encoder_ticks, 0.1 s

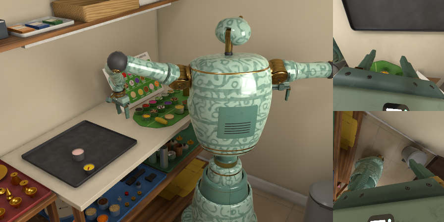R joints 36 87 -44 128 107 -95 69, 339 -389 92, 0 0 -100, 0 -100 0, 110. L joints 45 123 -73 121 120 -56 -42, 227 536 117, 4 -7 -100, 80 60 -1, 69. Torso joints 304. Base. Camera -1391 404 994, 88 -6 -47, -8 -100 -3
2459,3041,1551,3507,3262,972,2838,110,2555,3444,1214,3425,3412,1406,1570,69,304,0,0,2048

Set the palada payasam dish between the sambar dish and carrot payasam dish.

2459,3039,1550,3506,3261,970,2838,110,2600,3483,1124,3372,3450,1410,1435,69,304,0,0,2048
